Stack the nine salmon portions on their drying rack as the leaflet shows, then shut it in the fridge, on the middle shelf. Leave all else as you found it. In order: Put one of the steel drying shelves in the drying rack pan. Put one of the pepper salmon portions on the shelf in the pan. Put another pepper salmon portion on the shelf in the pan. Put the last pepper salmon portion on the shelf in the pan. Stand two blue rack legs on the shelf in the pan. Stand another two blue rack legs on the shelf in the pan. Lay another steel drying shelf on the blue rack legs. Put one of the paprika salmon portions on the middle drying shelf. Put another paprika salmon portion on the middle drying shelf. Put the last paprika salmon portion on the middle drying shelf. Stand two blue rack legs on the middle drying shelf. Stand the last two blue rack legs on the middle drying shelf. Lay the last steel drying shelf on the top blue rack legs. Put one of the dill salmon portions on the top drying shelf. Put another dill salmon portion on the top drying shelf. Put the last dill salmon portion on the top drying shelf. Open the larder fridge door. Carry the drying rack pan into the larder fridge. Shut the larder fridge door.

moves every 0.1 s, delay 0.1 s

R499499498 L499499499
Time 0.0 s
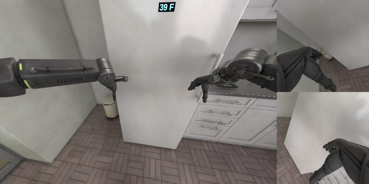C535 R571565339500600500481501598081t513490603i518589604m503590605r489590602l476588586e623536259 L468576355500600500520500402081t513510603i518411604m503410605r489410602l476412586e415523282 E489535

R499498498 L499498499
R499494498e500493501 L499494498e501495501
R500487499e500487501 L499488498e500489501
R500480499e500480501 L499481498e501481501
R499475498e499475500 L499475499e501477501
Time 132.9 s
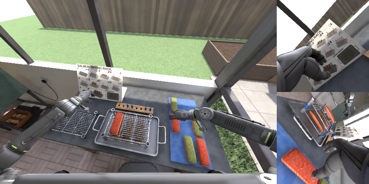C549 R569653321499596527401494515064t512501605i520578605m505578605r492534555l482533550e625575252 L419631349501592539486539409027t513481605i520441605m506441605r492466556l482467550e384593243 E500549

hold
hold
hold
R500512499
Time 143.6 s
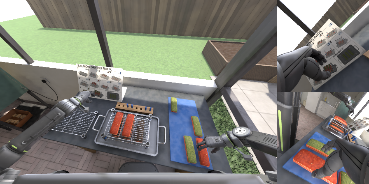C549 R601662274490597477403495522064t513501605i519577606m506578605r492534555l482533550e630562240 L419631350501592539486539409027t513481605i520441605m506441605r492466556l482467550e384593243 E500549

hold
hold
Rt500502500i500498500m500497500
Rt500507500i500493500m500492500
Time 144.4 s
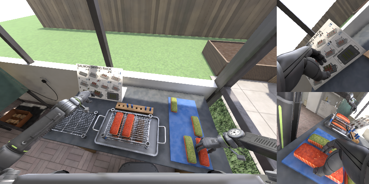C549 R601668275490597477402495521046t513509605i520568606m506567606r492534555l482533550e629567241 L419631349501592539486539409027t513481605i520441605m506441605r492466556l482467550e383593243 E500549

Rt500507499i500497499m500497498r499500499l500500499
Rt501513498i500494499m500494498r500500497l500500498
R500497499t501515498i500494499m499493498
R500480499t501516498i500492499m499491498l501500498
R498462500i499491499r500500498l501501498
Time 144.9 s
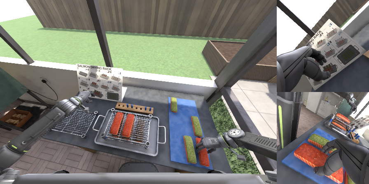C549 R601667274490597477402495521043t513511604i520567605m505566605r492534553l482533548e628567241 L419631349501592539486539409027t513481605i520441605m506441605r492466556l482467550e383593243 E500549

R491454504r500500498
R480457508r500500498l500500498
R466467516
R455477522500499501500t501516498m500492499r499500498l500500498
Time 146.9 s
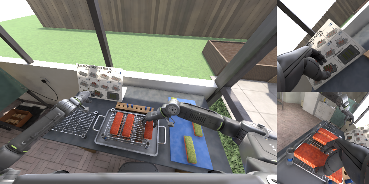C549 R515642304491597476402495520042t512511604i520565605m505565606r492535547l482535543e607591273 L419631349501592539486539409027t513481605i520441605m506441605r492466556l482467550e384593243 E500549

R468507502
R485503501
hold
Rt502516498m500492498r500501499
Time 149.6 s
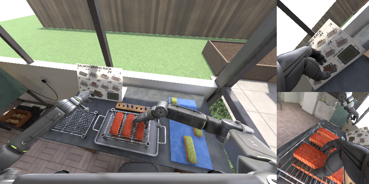C549 R505649306490597477402495520055t513505605i520572605m506573606r492534551l482534546e597598279 L419631349501592539486539409027t513481605i520441605m506441605r492466556l482467550e384593243 E500549

R506474506501503500500t500512500i500488500m500488500 L512499501499501500500
R513473516502509499500t500511500i500493500m500492500 L527500503497502500500
R520480525503514498500t500503500i500495500m500494500 L543501506495503501500
R526488533503518497500t500503500 L555501508494503501500
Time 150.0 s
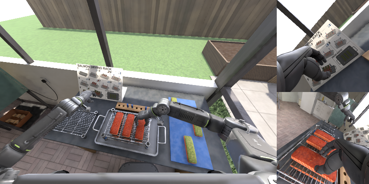C549 R507642308490597478403495524033t513516605i520561605m506562606r492534556l482533550e599595279 L423631350502593538485537409027t513481605i520441605m506441605r492466556l482467550e385594245 E500549

R530493536504520497500m500497499 L561500509494504501500
R531494538504521497500t500508498i500496499m500496498r500500498l500500498 L563500509494504500500
R530495538505521497500t500501500i500499500m500500499r499500500l500500499 L564500509494505501500
R529494538505521497500m500501500l500499500 L563500509494505501500
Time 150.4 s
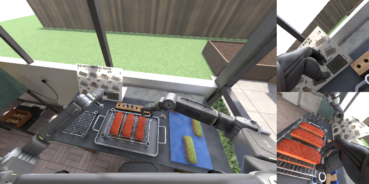C549 R516639321489598485411497545025t513520604i520558605m506557605r492534555l482533550e604591277 L442632353502595531481530407027t513481605i520441605m506441605r492466556l482467550e395604255 E500549

R529495538505521497500t500498501m500502501r500500501l500500501 L563500509494505501500
R530495538505521497500i500501500 L563501509494504500500
R530495538505521497500 L563501509494504500500
R529494537505521497500 L563501509494504500500
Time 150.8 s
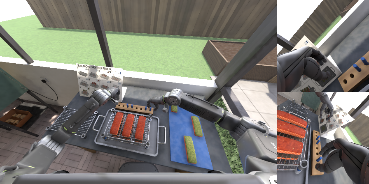C549 R526637335490599493425497566026t513520605i520558605m506559605r492534555l482533550e606589276 L465632356502597523475523406027t513481605i520441605m506441605r492466556l482467550e410610267 E500549

R529495537505521497500 L563501508494504501500
R528495538505521497500e497497506 L562501508494505501500e548496532
R528495538505521497500 L562501509494505500500e548492530
R528494539505521496500 L562500509494504500500e546485532
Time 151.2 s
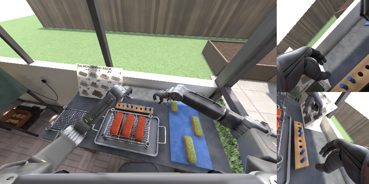C549 R537636349492600500444495583026t513520605i520559605m506559605r492534556l482533550e606588276 L487633359502599515470515406027t513481605i520441605m506441605r492466556l482467550e427611278 E500549

R527494536504520496500 L559500508494504500500e539479533
R518496524503514497500 L540500505e525481525
R509498511
L503499500
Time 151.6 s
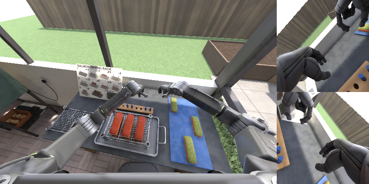C549 R546634361496600506465493593026t513520605i520559605m506559605r492534556l482533550e604588279 L507634362502600508466508406027t513481605i520441605m506441605r492466556l482467550e440605289 E500549

L499498498500500499500
R498499499
hold
L499500500
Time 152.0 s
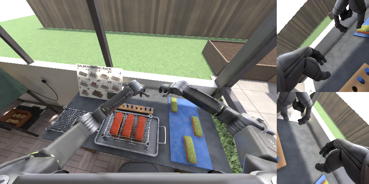C549 R547634362497600507466493594026t513520605i520559605m506559605r492534556l482533550e604588279 L508634362502600507465508406027t513481605i520441605m506441605r492466556l482467550e441605290 E500549

R499499499
R498498498
R497498498
hold
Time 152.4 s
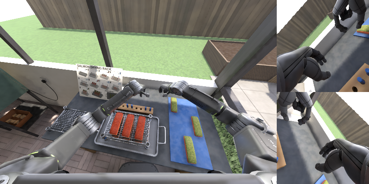C549 R547634362497600507466493594026t513520605i520559605m506559605r492534556l482533550e604588279 L508634362502600507465508406027t513481605i520441605m506441605r492466556l482467550e441605290 E500549

hold
hold
hold
B498507497
B495518492
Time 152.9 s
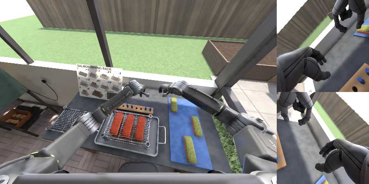C549 R547634362497600507466493594026t513520605i520559605m506559605r492534556l482533550e603588279 L508634362502600507465508406027t513481605i520441605m506441605r492466556l482467550e441605290 E500549

R496498498 B492531486
B490542481
B487552477
B486557474
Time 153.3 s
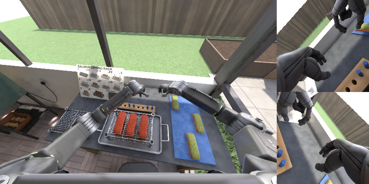C549 R545634362497600507466493594026t513520605i520559605m506559605r492534556l482533550e601588279 L507634362502600507466508406027t513481605i520441605m506441605r492466556l482467550e438605289 E500549

B486560473
B486559473
B486556474
B488550478
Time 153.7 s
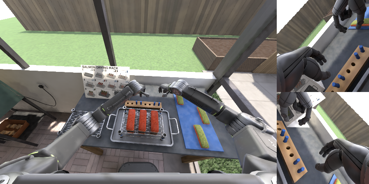C549 R547634362498600507466493594026t513520605i520559605m506559605r492534556l482533550e604588280 L508634363503600507465508406027t513481605i520441605m506441605r492466556l482467550e441605290 E500549

B490541482
B492529487
B495516492
hold
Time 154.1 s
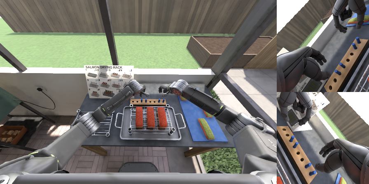C549 R547634363498600507466493594026t513520605i520559605m506559605r492534556l482533550e605588280 L509634363503600507465508406027t513481605i520441605m506441605r492466556l482467550e443605290 E500549

hold
hold
hold
hold
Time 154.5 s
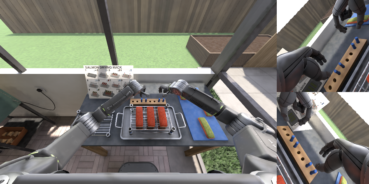C549 R546634362497600507466493594026t513520605i520559605m506559605r492534556l482533550e602588279 L508634363502600507465508406027t513481605i520441605m506441605r492466556l482467550e440605290 E500549

hold
hold
hold
R501517506 L501517506
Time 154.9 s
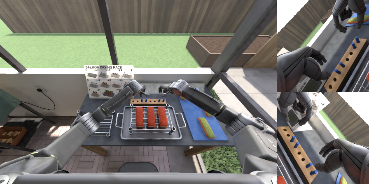C549 R547634362497600507466493594026t513520605i520559605m506559605r492534556l482533550e604588280 L508634363503600507465508406027t513481605i520441605m506441605r492466556l482467550e442605290 E500549

R501535511 L501535511
R501547515 L501547515
R502549515 L500548515
R502545511 L500544511
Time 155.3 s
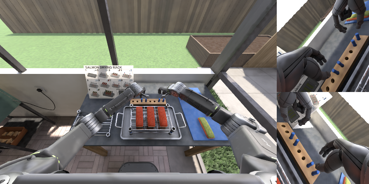C549 R547644366497600506466493594026t513520605i520559605m506559605r492534556l482533550e600592281 L509644366502600507466507406027t513481605i520441605m506441605r492466556l482467550e444605289 E500549

R501539506 L500539507
R500534502 L500534502
R500529500 L499529500
R499519499 L499519498
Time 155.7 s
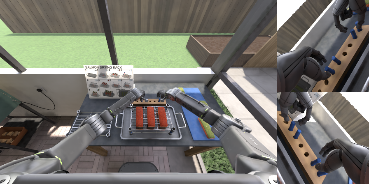C549 R548658369497600506466493594026t513520605i520559605m506559605r492534556l482533550e593597282 L509658369502600507465507406027t513481605i520441605m506441605r492466556l482467550e450606288 E500549

hold
hold
Rt500504500i500498500m500497500 Lt500497500i500502500m500502500
Rt500506500i500496500m500495500 L499499499t500494500i500505500m500505500
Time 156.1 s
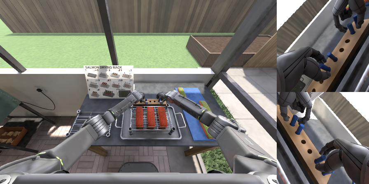C549 R548664369497600507466493594026t513520605i520559605m506559605r492534556l482533550e591598282 L509664369502600507465508406027t513481605i520441605m506441605r492466556l482467550e452607288 E500549

Rt500506500i500496500m500495500
Rt500505500i500496500m500495500 Lt500495500i500505500m500505500
Rt500505500i500496500m500495500 Lt500495500i500505500m500505500
Rt500505500i500496500m500495500 Lt500495500i500505500m500505500
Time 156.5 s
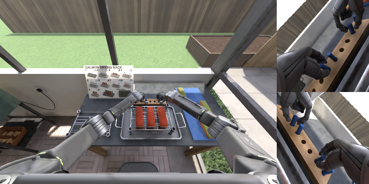C549 R548664369497600507466493594015t513526605i520555605m506553605r492534556l482533550e591598282 L509664369502600507465508406016t513475605i520446605m505446605r492466556l482467550e452607288 E500549

Rt500505500i500495500m500495500 Lt500495500i500505500m500505500
Rt500500499i500495500m500500499 Lt500500499i500505500m499500500
Ri500495500m500500499 Lt500500499i500505500m500500499
Rt500507498i500499499m500496499 Li499506499
